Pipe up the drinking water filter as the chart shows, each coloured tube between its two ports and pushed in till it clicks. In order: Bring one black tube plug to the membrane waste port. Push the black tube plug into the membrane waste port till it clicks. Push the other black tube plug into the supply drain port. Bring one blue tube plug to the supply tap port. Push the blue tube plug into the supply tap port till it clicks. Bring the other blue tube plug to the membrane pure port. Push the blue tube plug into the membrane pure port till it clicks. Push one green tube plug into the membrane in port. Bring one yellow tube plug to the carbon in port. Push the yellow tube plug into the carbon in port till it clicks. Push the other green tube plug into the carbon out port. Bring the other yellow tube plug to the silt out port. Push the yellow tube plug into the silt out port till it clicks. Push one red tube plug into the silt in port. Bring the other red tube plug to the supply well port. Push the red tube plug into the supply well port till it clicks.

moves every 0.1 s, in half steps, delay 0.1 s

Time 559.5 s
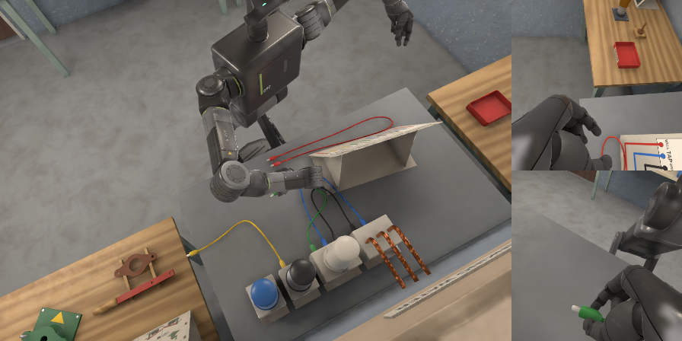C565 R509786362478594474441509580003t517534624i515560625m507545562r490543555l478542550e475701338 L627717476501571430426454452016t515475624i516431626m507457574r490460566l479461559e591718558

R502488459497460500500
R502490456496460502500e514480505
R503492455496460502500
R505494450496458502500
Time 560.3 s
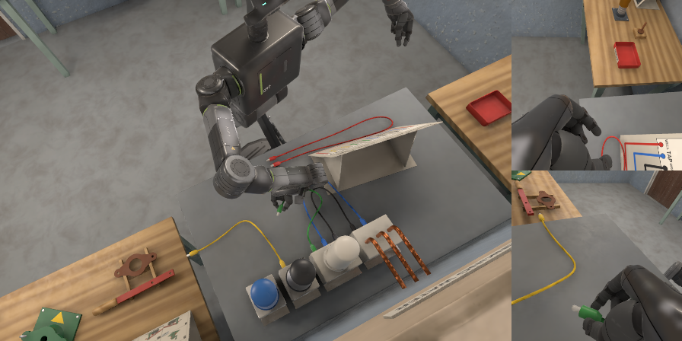C565 R512783344495592462408510537003t517534624i515560625m507545562r490543555l478542550e478696340 L627717476501571430426454452016t515475624i516431626m507457574r490460566l479461559e591717558

R507508444492460503500
R508510443493460502500t503524491i505476490l500500501
R507514442493460502500t502522492i504478491e486512495
R507518439493460502500t502526489i505474488e480524493
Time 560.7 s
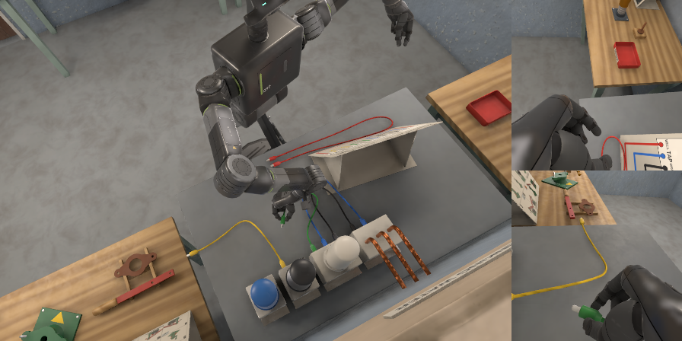C565 R514784333503591458401509511003t517534624i515560625m507545562r490543555l478542550e478695340 L627717476501571430426454452016t515475624i516431626m507457574r490460566l479461559e591717558

R507524439492460500500t502530487i506470485e474536490
R508526437492460500500t503533484i507466482e474534493
R508532437492460500500t504537481i508463479e470540492 Le496498504
R508534437492460500500t505540477i509460475e466546493
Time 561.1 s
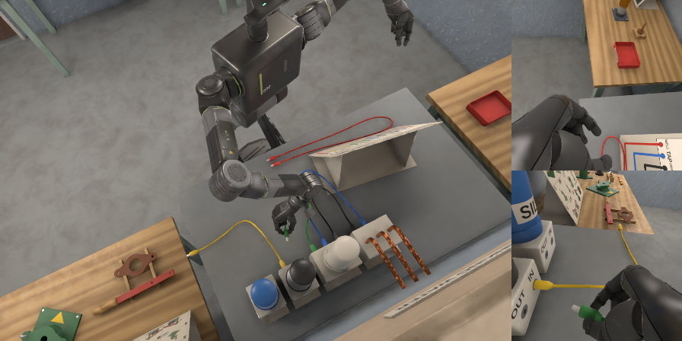C565 R516788322514589456402507484003t517535624i516560625m507545562r490543555l478542551e474700338 L627717475501571430426454452016t515475624i516431626m507457574r490460566l479461559e591718558

R507530444493464499500e464540495
R503528455496472499500t504539478
R501518472497482500500
hold
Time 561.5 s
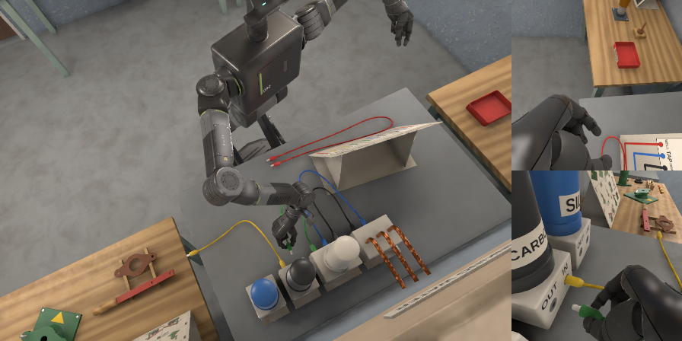C565 R518794311524587457408506461002t518536624i516560625m507545562r490543555l478542551e468708337 L627717475501571430426454452016t515475624i516431626m507457574r490460566l479461559e590717558

Rt503532484i508464481l501500499
R500500500t502525489i506471486m500501499r500501499l500500499
Rt500517494i504478492
Rm500500499
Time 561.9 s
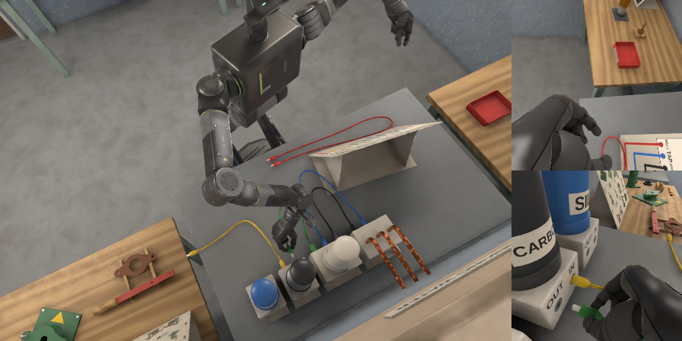C565 R518795309525587457410505457002t518535624i516560625m507545562r490543555l478542550e468708337 L627717476501571430426454452016t515475624i516431626m507457574r490460566l479461559e590717558

Ri504479491m500499500l501500500
hold
Rt501520492i501480491m500500501r500500501l501500501
hold
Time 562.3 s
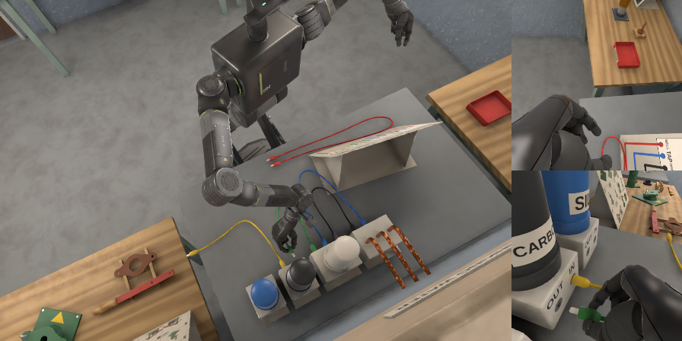C565 R518795309525587457410505458004t516533624i519559625m507545562r490544555l478542550e468708337 L627717475501571430426454452016t515475624i516431626m507457574r490460566l479461559e590717558

hold
hold
hold
hold
R504502490497500497500t503521493i503481493
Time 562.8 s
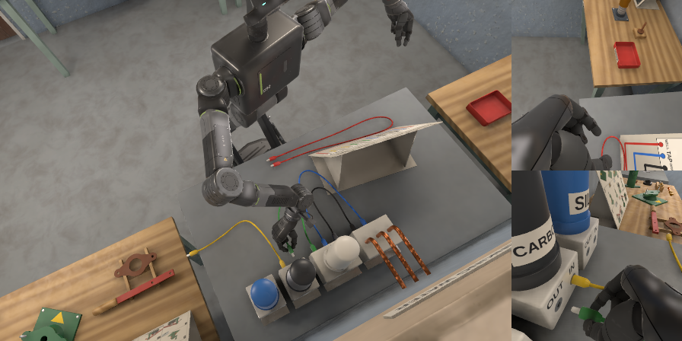C565 R518795309525587457410505458004t516533624i516559625m507545562r490544556l478542551e468708337 L627717475501571430426454452016t515475624i516431626m507457574r490460566l479461559e590717558

R509504481496502496500
R509504478
R509500481
R506498484
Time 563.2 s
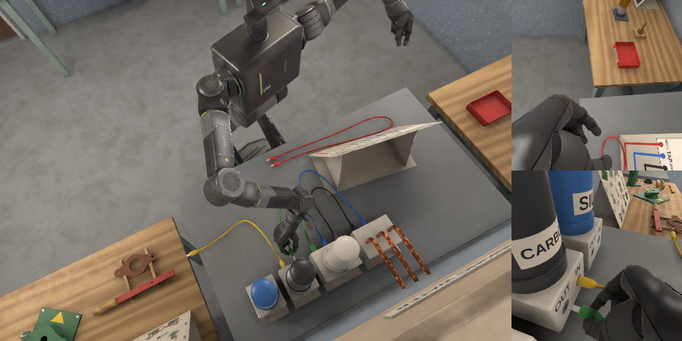C565 R519796306526585455409506458003t517534624i515560626m507545562r490544556l478542551e469709338 L627717475501571430426454452016t515475624i516431626m507457574r490460566l479461559e590717558

R505498486
R504500487
R502500489t501519493i504479492
R501498490
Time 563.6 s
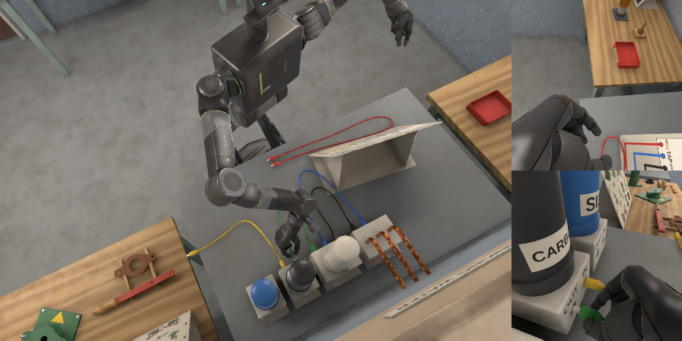C565 R521796304526585455409506458003t517534624i515560626m507545562r490544556l478542551e470709338 L627717476501571430426454452016t515475624i516431626m507457574r490460566l479461559e590717558

Rt502522491i504477490
Rt503526489i504473487
Rt504529487i503468484
Rt505533484i501465480
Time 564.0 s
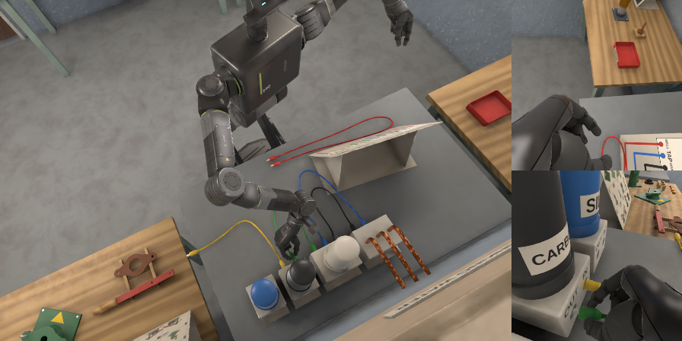C565 R520796303526585455409505459003t515535624i520560626m507546562r490544556l478542551e470709338 L626717476501571430426454452016t515475624i516431626m507457574r490460566l479461559e590717558

R503500500t508537481i506462478
Rt508533484i506466482
Rt508537480i508463478
Rt506531485i506469484
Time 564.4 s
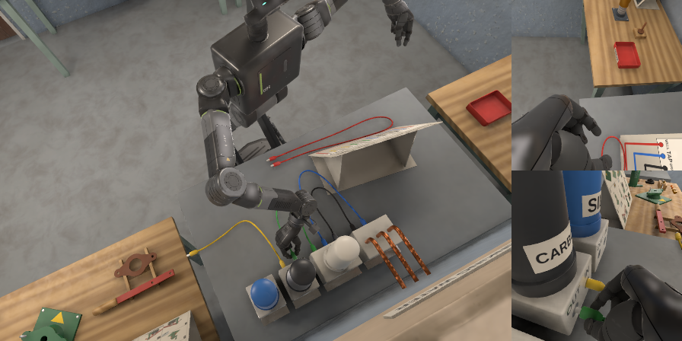C565 R521796303526585455409506458003t516534624i516559625m507546562r490544556l478542551e470709338 L627717476501571430426454452016t515475624i516431626m507457574r490460566l479461559e590717558

R498500496t505523491i504476490m500500499r500500499l500500499
R502500491t505519493i503480492
R508500485t505523491i503475489
R512500481t506528488i505471486m500500501l501500500
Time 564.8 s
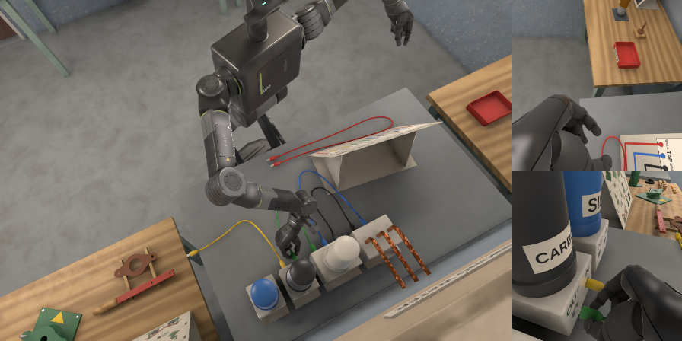C565 R521796303526585455409506458003t515534624i515560626m507546562r490544555l478542550e470709338 L627717476501571430426454452016t515475624i516431626m507457574r490460566l479461559e590717558

R512500481t507532485i507468483r500500501
R513498480t508535482i507464480
R512500478t509538479i509461477
R513500477t509540478i509460475
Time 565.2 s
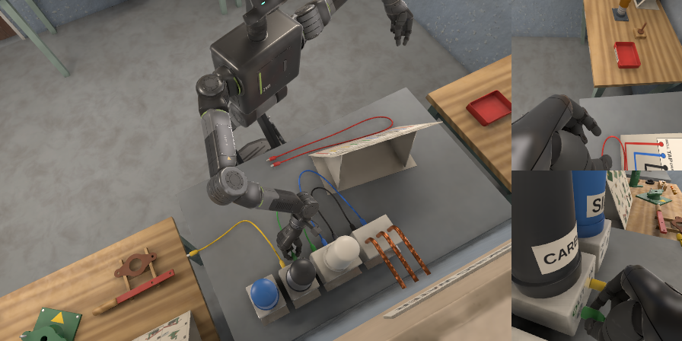C565 R522796302525586455409505459002t515535624i516560626m507545562r490544556l478542550e471710338 L626717476501571430426454452016t515475624i516431626m507457574r490460566l479461559e590717558

R514500478
R513496482
R513496482t507538478
R515498481
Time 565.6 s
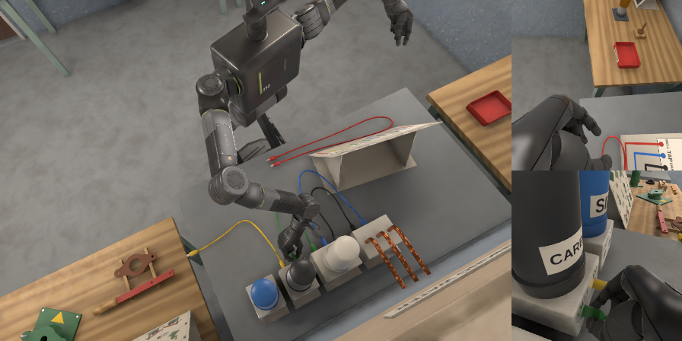C565 R523796301525586455409505459001t514537623i515562626m507546563r490544556l478542550e472710338 L626717476501571430426454452016t515475624i516431626m507457574r490460566l479461559e591717558

R515498481
R512500481
R508502483
R501500487
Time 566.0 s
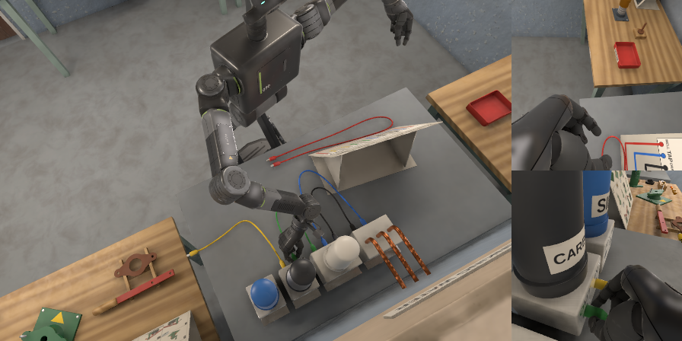C565 R524796300525586455409505459000t511539622i515564626m507546563r490544556l478542550e473710338 L626717476501571430426454452016t515475624i516431626m507457574r490460566l479461559e591717558

R495500493
R491500498
R490500499
hold
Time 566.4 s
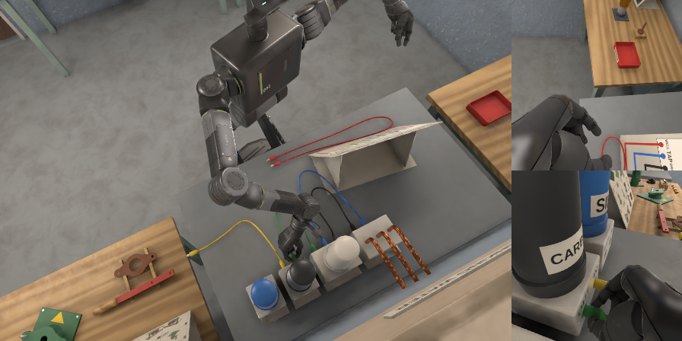C565 R523796301526585455409506458001t513538622i515563626m507546563r490544556l478542550e472710338 L627717476501571430426454452016t515475624i516431626m507457574r490460566l479461559e591717558

R493498499
hold
hold
R494500497t504527487i506467485
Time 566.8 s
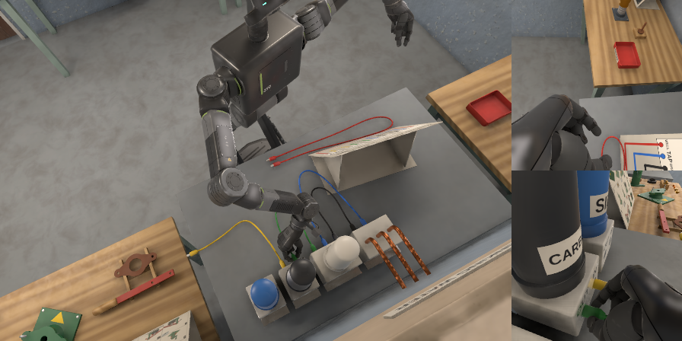C565 R523796301526585455409506458001t513538622i515563626m507546563r490544556l478542550e471710338 L627717475501571430426454452016t515475624i516431626m507457574r490460566l479461559e590717558

Rt501508497i501490497
Rt500499500i500501500
Ri500502500
Rt501500500i500503500
Rt501500499i500503500
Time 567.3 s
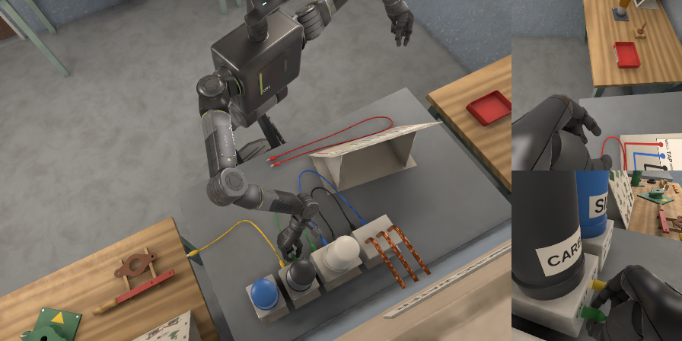C565 R522796301526585455409506458005t513534623i515564626m507546563r490544556l478542550e471710338 L627717475501571430426454452016t515475624i516431626m507457574r490460566l479461559e590717558

Rt501494500i500506500m500500502r500499502l500499501
Rt501491500i500504500m500499505r500498503l500499503
Rt502491501i500501500m500499506r500498507l501498506
Rt501496501m499500506r500499504l500499504
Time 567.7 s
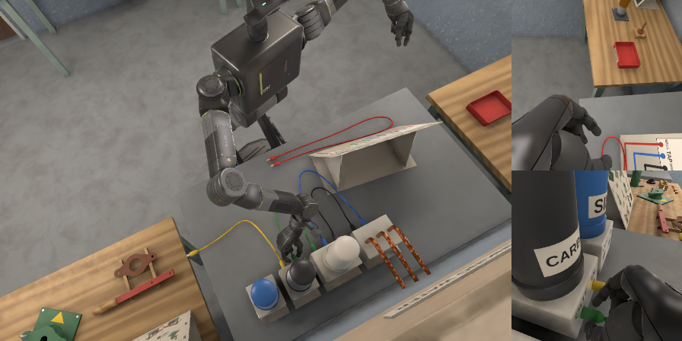C565 R522796301526585455409506458013t514529623i515569626m507545565r490542558l478541551e471710338 L627717475501571430426454452016t515475624i516431626m507457574r490460566l479461559e590717558

R500494500m499500505l501497504
R497476503m500499504r500500502l501498503
R492456506m500499504l501499503
R481436509500506500500m500500502r500500502
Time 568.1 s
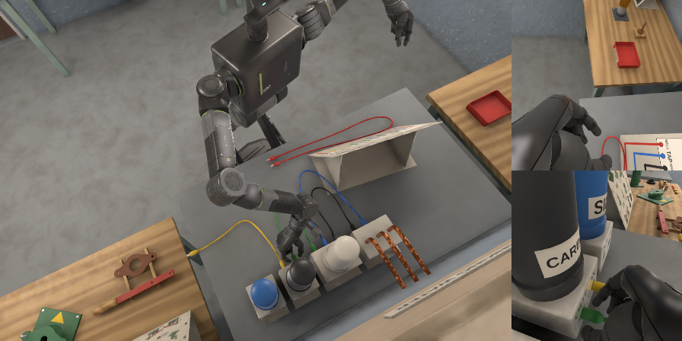C565 R522795301526585455409505458016t515525624i516569626m506544572r490541562l479538557e470709338 L627717475501571430426454452016t515475624i516431626m507457574r490460566l479461559e590717558

R464430510500516500500m500500501r500500502
R444434506500528497500l500501501
R428444499500538497500r500499501
R422454494500542497500r500499501
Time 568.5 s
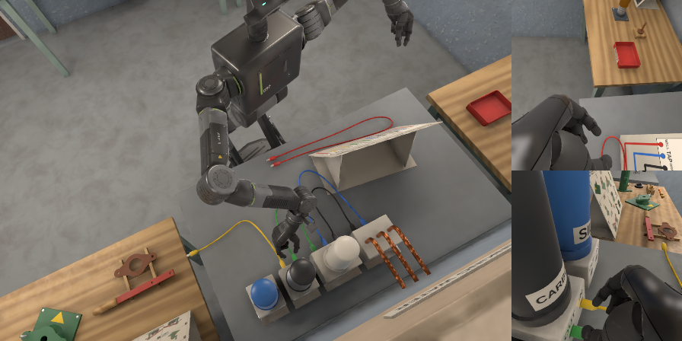C565 R516782303522585452406506467016t515525624i516568626m506544574r490541565l479539559e463702337 L627717476501571430426454452016t515475624i516431626m507457574r490460566l479461559e590717558

R422462494501542499500
R422470494501542499500e458486502
R422474497501544499500e459488503
R423478495500544497500
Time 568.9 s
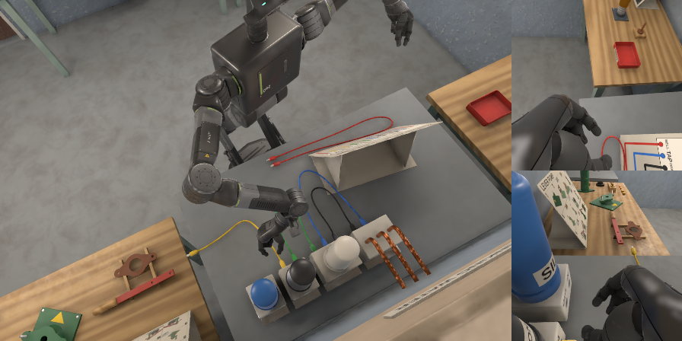C565 R500775302510585448400508494016t515525624i516568626m506544574r490540566l479539560e454699337 L627717475501571430426454452016t515475624i516431626m507457574r490460566l479461559e590717558

R422484497500544497500
R420488496500542497500
R422492497500542497500
R422496497499544499500
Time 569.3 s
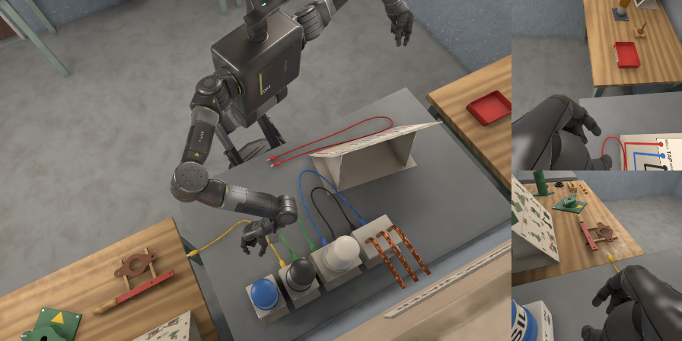C565 R485771302496585447403510523016t515525624i516568626m506544574r490540566l479539560e445698338 L627717475501571430426454452016t515475624i516431626m507457574r490460566l479461559e591717558

R423500498499544499500
R424506501500542500500
R425510502500542500500
R427516504500544503500
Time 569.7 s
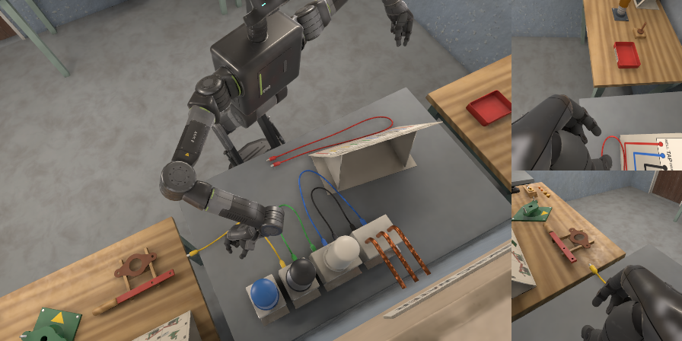C565 R469771302483585450414511549016t515525624i516568626m506544574r490540566l479539560e436700340 L626717475501571430426454452016t515475624i516431626m507457574r490460566l479461559e591717558

R428520505500544503500
R430526509502542504500
R431532513503542506500
R434538516505542507500e489512503
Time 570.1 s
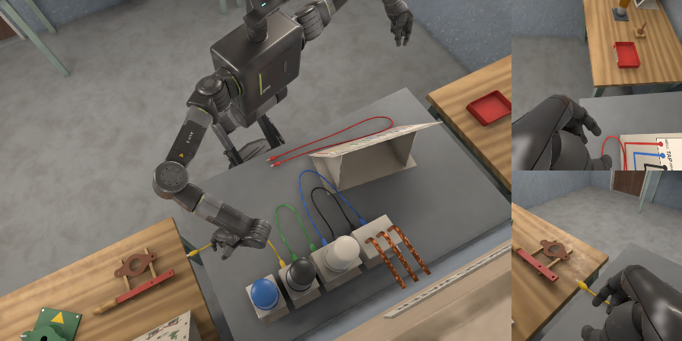C565 R455775303468584457431510572016t515525624i516568626m506544574r490540566l479539560e430703342 L626717475501571430426454452016t515475624i516431626m507457574r490460566l479461559e591717558

R437542519506542505500
R440548524507542507500
R443552527509540505500
R457544523507530504500
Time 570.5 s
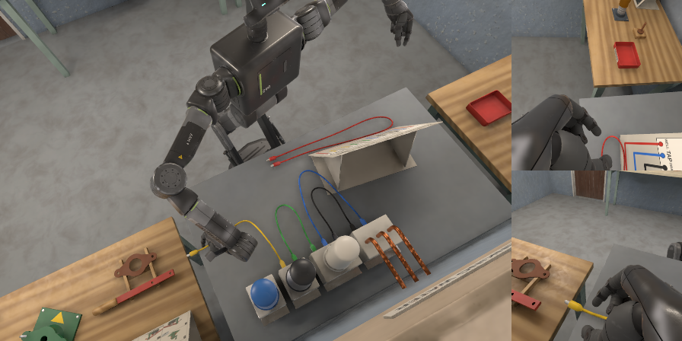C565 R441783308454584472454505589016t515525624i516568626m506544574r490540566l479539560e428706343 L626717475501571430426454452016t515475624i516431626m507457574r490460566l479461559e591717558

R470532516506522503500
R486516509
hold
hold
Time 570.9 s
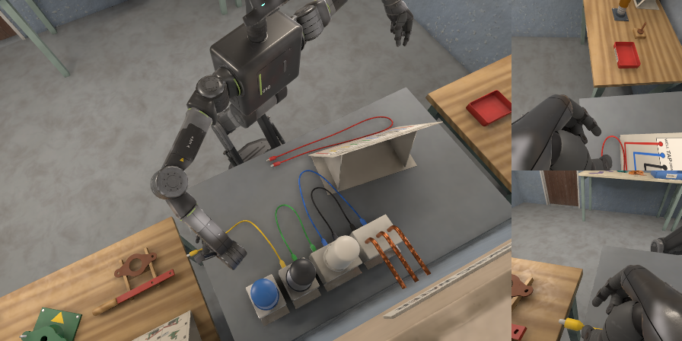C565 R434790312448584483469500595016t515525624i516568626m506544574r490540566l479539560e428709343 L626717475501571430426454452016t515475624i516431626m507457574r490460566l479461559e591717558

hold
hold
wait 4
R487520494501498496500
R471540490502496491500
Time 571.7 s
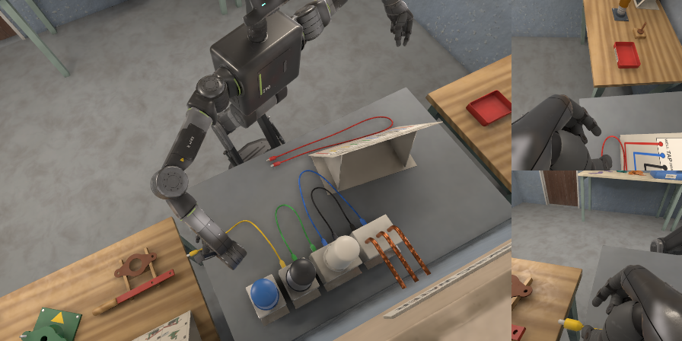C565 R435790312448584483469500595016t515525624i516568626m506544574r490540566l479539560e428709343 L626717475501571430426454452016t515475624i516431626m507457574r490460566l479461559e591717558

R460554488504496490500
R461554489502494491500
R473548491503496494500
R486538495
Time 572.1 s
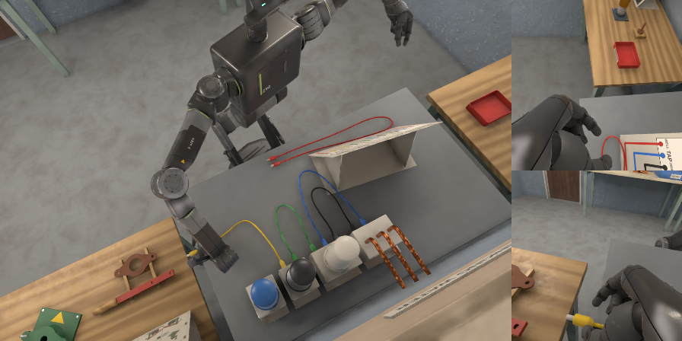C565 R428799310453587484466500594016t515525624i516568626m506544574r490540566l479539560e427713343 L626717475501571430426454452016t515475624i516431626m507457574r490460566l479461559e591717558

R497528497
R501520499
hold
hold
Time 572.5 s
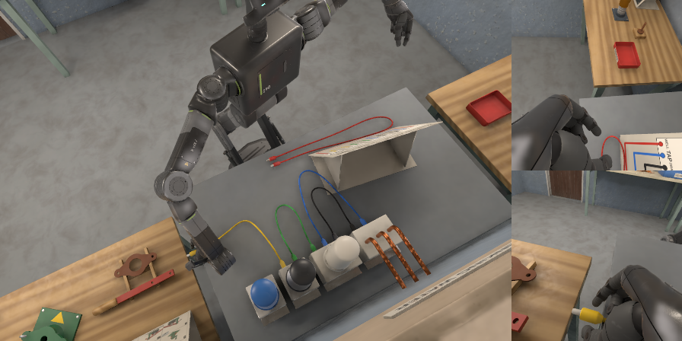C565 R426806310454587484466500594016t515525624i516568626m506544574r490540566l479539560e430716343 L626717475501571430426454452016t515475624i516431626m507457574r490460566l479461559e591717558

hold
Rt500505500i500494500
hold
Ri500494500
Rt500504500i500493500
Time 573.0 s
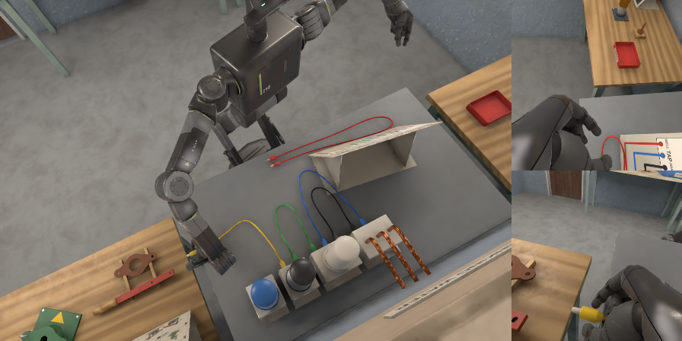C565 R426806310455588484466500594010t515528624i516564626m506544574r490540566l479539560e430716343 L626717475501571430426454452016t515475624i516431626m507457574r490460566l479461559e591717558

R500500500i500494500
Rt500504500i501493499
Rt501508498i502490497
Rt503525490i505475488m500500498r500500498l500500498
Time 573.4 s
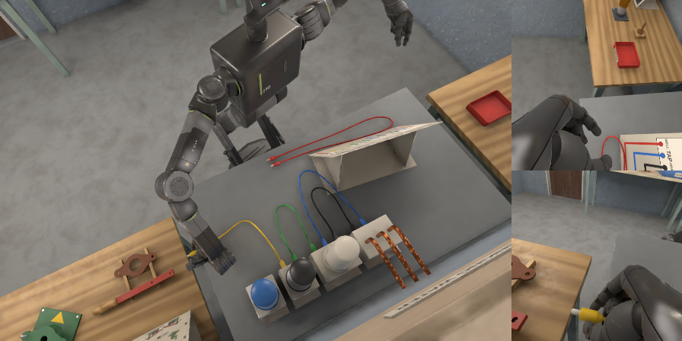C565 R426806310455588484466500594006t515530625i516559626m506544574r490540566l479539560e430716343 L626717475501571430426454452016t515475624i516431626m507457574r490460566l479461559e591717558

Rt505539480i508463477m500500497r500500497
Rt506541477i509461474m500500497l501500497
Rt506542477i509461475m500500497r500500497
Rt504535483i507466481m500500497r500500497l501501498
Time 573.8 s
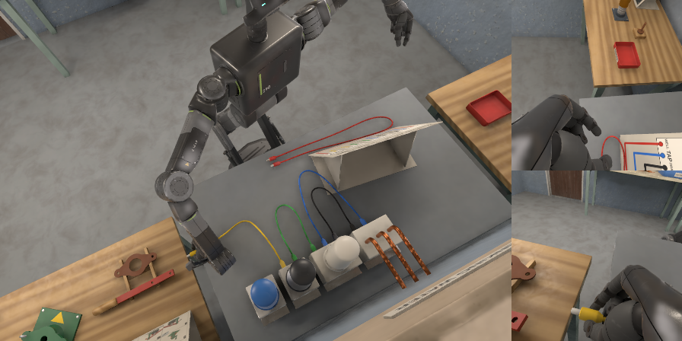C565 R426806310455588484466500594002t515533624i516557625m506544571r490540563l479539557e430716343 L626717475501571430426454452016t515475624i516431626m507457574r490460566l479461559e591717558

Rt503526489i506472486m500500497r500500497l500500498
Rt502519493i504479491m500500497r500500497l500500498
Rm500500497l500500498
R501496499m500500497r500501497l500501498
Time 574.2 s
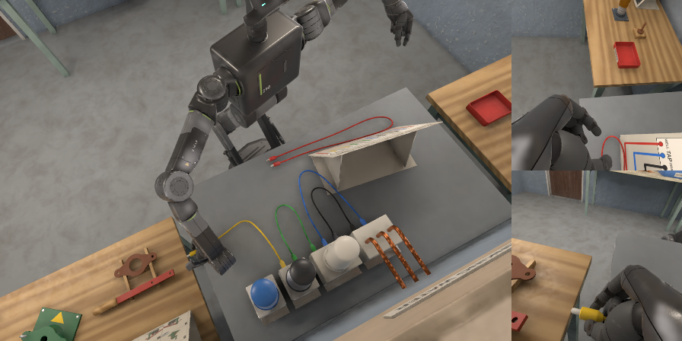C565 R426806310455588484466500594003t515533624i516558625m507544568r491540560l479540555e430716343 L626717475501571430426454452016t515475624i516431626m507457574r490460566l479461559e591717558

R501480499
R503460500500498500500t503520493i504480492m500500497l500501498
R507444498500494500500m500501498r499501499
R512442495499486501500
